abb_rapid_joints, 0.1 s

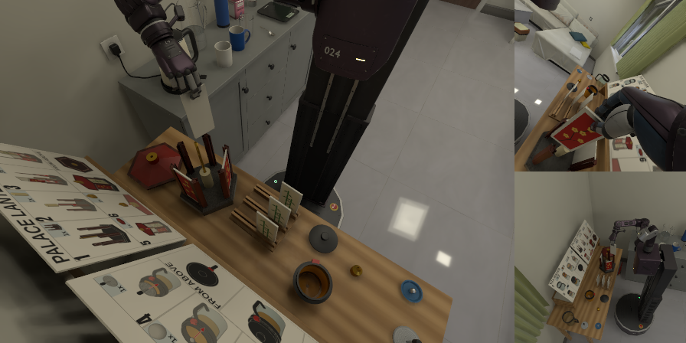R joints 119 106 -115 124 121 -67 -54, 310 -291 349, 6 14 -99, 37 92 15, 0, tips 13 33 104, 20 45 105, 6 45 105, -9 35 47, -18 35 43. Torso joints 832. Base. Camera 654 51 732, -48 -24 -84, -46 89 1
MoveAbsJ [119.0,106.1,-115.2,124.2,120.5,-67.2,-54.0], vmax, fine, tool0;
g_MoveTo 0.0;
Set_thumb [13.0,33.3,104.3];
Set_index [19.6,45.3,105.2];
Set_middle [5.6,45.1,105.4];
Set_ring [-8.8,35.2,47.0];
Set_little [-18.3,34.9,42.7];
Set_torso [832.2];
Set_base [0.0,0.0,0.0];

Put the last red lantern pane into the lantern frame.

MoveAbsJ [117.0,108.5,-113.4,122.9,115.8,-62.6,-46.8], vmax, fine, tool0;
Set_thumb [14.4,47.3,98.6];
Set_index [17.8,38.0,102.6];
Set_middle [4.9,37.9,101.3];
Set_ring [-9.0,35.4,46.7];
Set_little [-17.8,34.1,43.3];
Set_base [0.0,0.1,0.0];
